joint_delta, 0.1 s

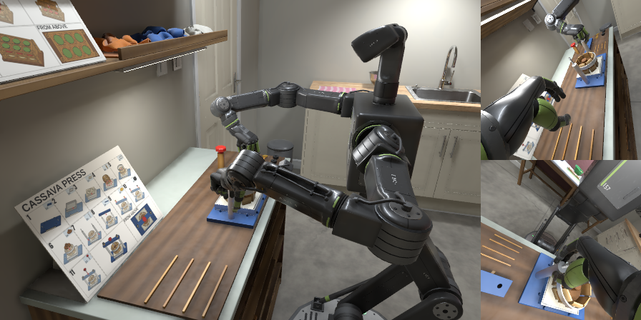R joints 92 19 -95 65 123 -110 -124, 461 -110 169, 0 0 -100, -100 9 0, 16, tips 15 28 124, 24 57 125, 7 62 125, -10 40 64, -21 39 58. L joints 123 96 -114 113 124 -58 -44, 391 333 238, 15 -21 -97, -56 79 -26, 35, tips 15 -22 124, 24 -72 125, 6 -72 125, -10 -40 66, -21 -39 60. Torso joints 432. Base. Camera 161 1078 699, 25 -88 -40, -96 -27 0

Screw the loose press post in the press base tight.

R504534494519541567608485t502520494i497488496m499488496r500500497l501500499 L501500501499500498501501t500500500i500499500r500500500l501500499 T499 B500500500
